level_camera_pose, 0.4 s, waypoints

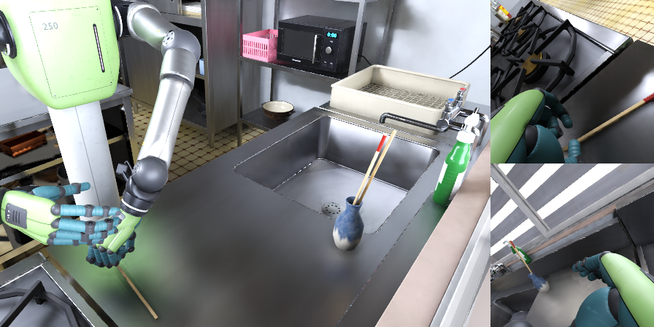R -254 374 499, 69 29 66, 69 -1 -72, 96, tips 15 -12 123, 21 106 124, 4 106 125, -13 107 122, -28 104 102. L -286 599 573, -1 100 0, 73 1 68, 8, tips 17 -31 106, 18 -64 108, 7 -43 74, -10 -40 66, -21 -39 59. Camera 1418, 1 51 86, 100 -1 0
R436594375569529566569499428096t500500500i500500500m500500500r500500500l500500500 L428650393499600500573501568008t500500500i500500500m500500500r500500500l500500500

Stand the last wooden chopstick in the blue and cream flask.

L428653393500600501574499567008t500501500
